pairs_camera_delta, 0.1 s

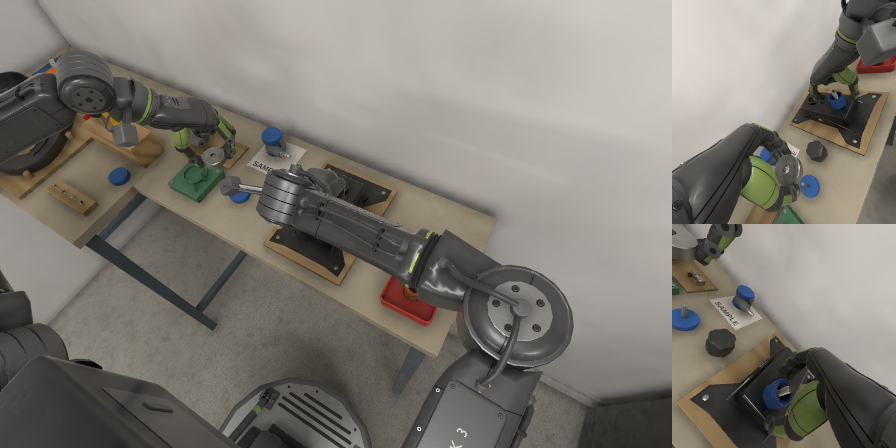R -36 -26 688, 8 51 86, 27 -84 47, 62, tips 15 8 124, 24 86 125, 6 85 125, -10 40 60, -22 40 55. L -230 -129 669, 8 52 85, -87 45 -19, 37, tips 15 -19 124, 24 -71 126, 6 -71 125, -11 -43 56, -22 -42 51. Base. Camera 664, -8 -51 -85

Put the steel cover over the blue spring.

R: position x=+0 y=+0 z=+0 thumb thumb_x=+0 thumb_y=-1 thumb_z=+0 index index_x=+0 index_y=+0 index_z=+0 middle middle_x=+0 middle_y=+1 middle_z=+0 ring ring_x=+0 ring_y=+1 ring_z=+3 little little_x=+1 little_y=-1 little_z=+4 | L: position x=+0 y=+0 z=+0 grip=-15 thumb thumb_x=+1 thumb_y=-25 thumb_z=-6 index index_x=-2 index_y=+12 index_z=-3 middle middle_x=+0 middle_y=+12 middle_z=-4 ring ring_x=+0 ring_y=+0 ring_z=+0 little little_x=+1 little_y=+1 little_z=+0 | base forward=+0 left=+0 turn_left=+0.0
